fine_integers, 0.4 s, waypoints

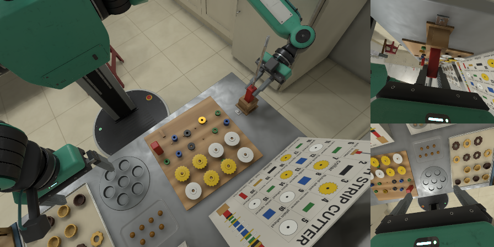R 603 -92 1047, 0 0 -100, 0 -100 0, 110. L 582 458 868, 1 -87 -50, 100 1 0, 26. Camera 816 95 1457, -42 15 -90, 57 81 -13
60342,-9197,104657,31396,-7,-34,11000,58180,45844,86759,15681,15875,-9086,2565

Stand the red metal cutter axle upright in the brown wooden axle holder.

60267,-9225,104703,31405,-5,-16,11000,58174,45856,84759,15717,15900,-9051,37
